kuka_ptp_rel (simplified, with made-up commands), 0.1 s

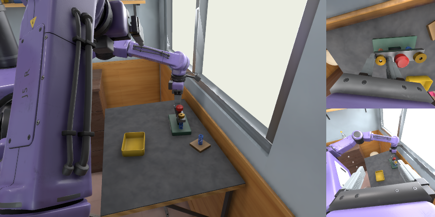R joints 161 100 85 138 112 87 -24, 281 -199 477, 50 74 -45, 84 -53 7, 94. L joints 101 6 61 51 -36 -91 -154, 628 64 99, 0 0 -100, -64 -76 0, 35. Torso joints 717. Base. Camera 143 -639 558, 43 75 -50, 86 -50 -2

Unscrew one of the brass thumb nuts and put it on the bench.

L: PTP_REL {A1 0.08, A2 0.12, A3 0.06, A4 0.29, A5 -0.07, A6 0.02, A7 -0.32}
L: GRIP(14.8)
